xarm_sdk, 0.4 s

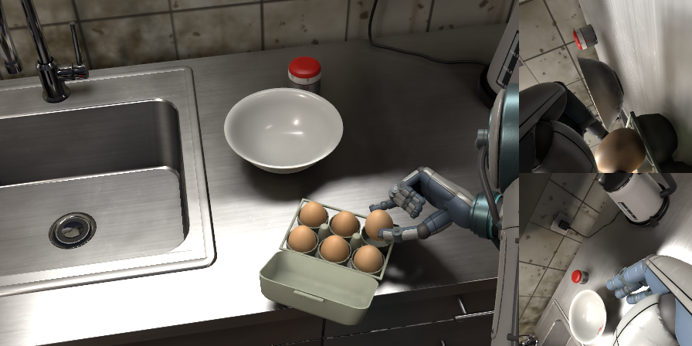R 460 47 409, 48 84 -23, 58 -51 -64, 93, tips 15 -10 122, 21 103 119, 4 105 123, -13 105 119, -28 101 98. L 502 183 67, 2 93 -36, -100 1 -3, 13, tips 15 -23 122, 15 -68 123, 7 -33 70, -8 -28 64, -17 -31 56. Camera -69 433 802, 68 -9 -72, -15 -99 -3
right.set_servo_cartesian([459.6, 47.1, 409.0, -109.8, -46.9, -15.0])
right.set_gripper_position(850)
right.move_thumb(14.8, -9.7, 122.0)
right.move_index(21.3, 103.4, 119.1)
right.move_middle(3.9, 105.1, 122.9)
right.move_ring(-12.6, 105.4, 119.5)
right.move_little(-28.4, 101.5, 98.4)
left.set_servo_cartesian([502.1, 183.0, 67.3, -174.6, 68.9, -85.4])
left.set_gripper_position(115)
left.move_thumb(14.7, -22.8, 121.9)
left.move_index(14.9, -68.3, 122.9)
left.move_middle(6.8, -32.6, 70.3)
left.move_ring(-7.7, -28.5, 64.3)
left.move_little(-16.8, -31.1, 56.4)

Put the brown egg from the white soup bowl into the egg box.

right.set_servo_cartesian([459.5, 46.9, 409.0, -109.8, -46.9, -15.1])
left.set_servo_cartesian([501.3, 183.1, 56.3, -174.6, 68.8, -85.5])
left.set_gripper_position(4)
left.move_thumb(15.9, -39.0, 117.8)
left.move_index(17.0, -53.0, 120.0)
left.move_middle(6.7, -31.8, 70.8)
left.move_ring(-7.9, -28.5, 62.8)
left.move_little(-16.2, -31.0, 57.7)
